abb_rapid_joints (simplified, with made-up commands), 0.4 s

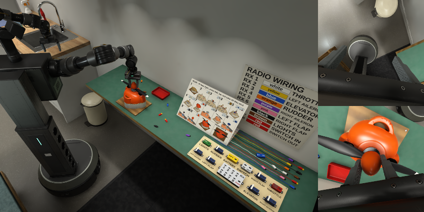R joints 45 131 -72 109 -63 20 90, 96 -699 166, -1 0 -100, 23 97 0, 44. L joints 143 -13 -133 90 -30 51 -159, 484 -42 289, 0 0 -100, 0 -100 0, 110. Torso joints 723. Base. Camera -1130 -758 1113, 72 -8 -69, -10 -99 0
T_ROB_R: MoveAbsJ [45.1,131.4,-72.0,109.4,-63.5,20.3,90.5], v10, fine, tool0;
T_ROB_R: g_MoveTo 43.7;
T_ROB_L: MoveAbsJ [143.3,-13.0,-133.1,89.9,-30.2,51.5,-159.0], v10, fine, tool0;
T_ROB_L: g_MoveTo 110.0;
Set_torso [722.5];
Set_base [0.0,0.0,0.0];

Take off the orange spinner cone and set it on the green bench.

T_ROB_R: MoveAbsJ [44.8,131.8,-71.3,109.2,-63.9,21.6,90.2], v20, fine, tool0;
T_ROB_R: g_MoveTo 34.6;
T_ROB_L: MoveAbsJ [143.3,-12.9,-133.1,90.0,-30.2,51.4,-159.0], v10, fine, tool0;
Set_base [-0.1,0.0,0.0];
